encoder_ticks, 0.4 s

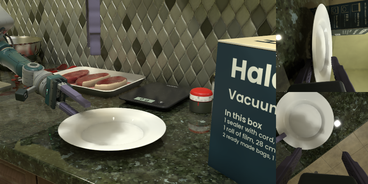R joints 87 35 -65 91 -92 114 -125, 367 -164 1130, 0 0 -100, 0 -100 0, 80. L joints 13 37 -59 100 120 0 2, 349 -11 944, 58 -78 -24, 14 -19 97, 36. Torso joints 649. Camera 330 -746 1214, 20 94 -29, 98 -20 1
3043,2443,1308,3082,1002,3340,629,80,2201,2471,1379,3188,3410,2048,2065,36,649

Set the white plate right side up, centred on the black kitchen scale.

3043,2443,1308,3082,1003,3340,629,80,2212,2472,1366,3187,3413,2056,2069,36,649
